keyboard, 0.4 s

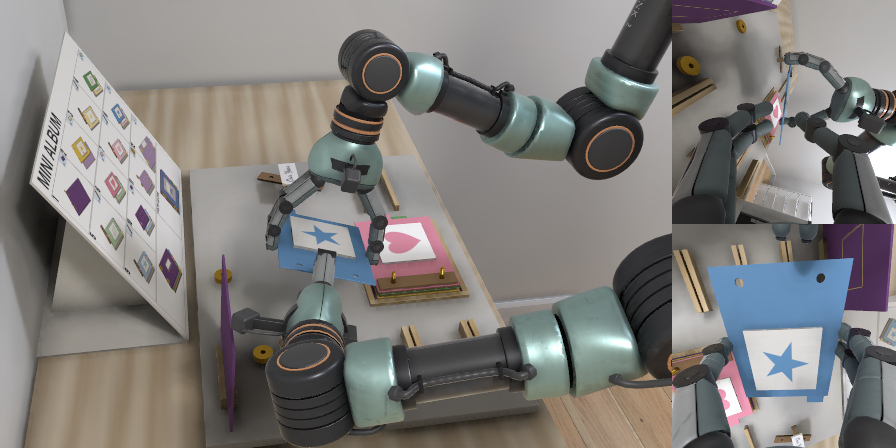R 3 616 804, -22 95 -21, -97 -24 -5, 113, tips 0 -66 146, 12 64 147, -12 64 147. L -2 594 697, 1 30 95, 18 -94 29, 24, tips 0 21 145, 12 -20 147, -12 -20 147. Base. Camera 1554, 2 59 81, 100 -3 0

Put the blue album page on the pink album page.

R> d66 f20 w74 i7 q3 l7 x15 L> r5 s15
